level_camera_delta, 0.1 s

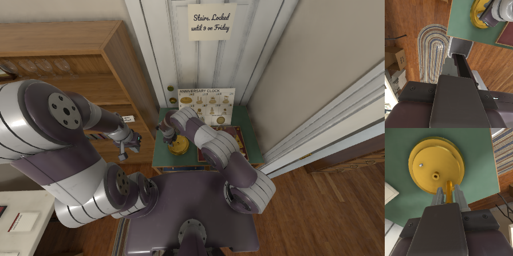R -155 820 400, 0 100 0, -31 0 -95, 29. L -277 577 248, 0 100 1, 100 0 4, 0. Base. Camera 901, -1 84 54, 100 1 0

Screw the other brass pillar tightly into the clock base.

R500491501500500500500 L500500500 B500500500
